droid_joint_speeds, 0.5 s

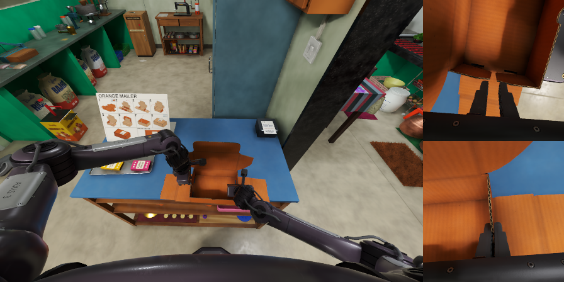R joints 11 37 -63 99 13 -57 61, 455 -130 835, 57 -3 -82, -6 -100 0, 2. L joints 69 33 -97 91 -64 -17 56, 459 104 900, 5 -10 -99, -100 -4 -5, 16. Torso joints 870. Base. Head 0 50. Camera 133 -1 1577, 64 0 -77, 0 -100 0

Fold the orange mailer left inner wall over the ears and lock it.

[-0.01, 0.03, -0.04, 0.03, 0.03, 0.02, -0.02, 1.00, -0.11, 0.31, 0.03, 0.46, 0.21, -0.45, 0.60, 0.45, 0.002, 0.000, 0.000, 0.000, 0.00, 0.00]
